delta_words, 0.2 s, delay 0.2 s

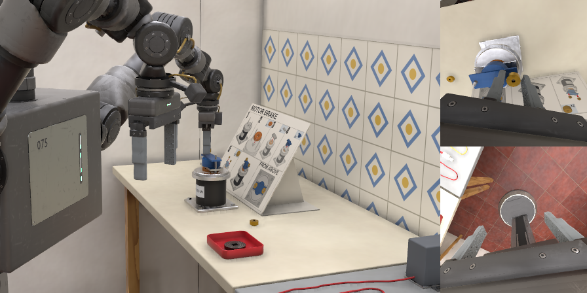R -107 285 1191, 0 100 0, -34 0 -94, 110. L -34 453 2108, 0 100 0, 3 0 100, 31. Camera 621, 0 21 98, 100 -1 0

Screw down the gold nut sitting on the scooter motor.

R right 0 L right 1 ccw 29 close 20
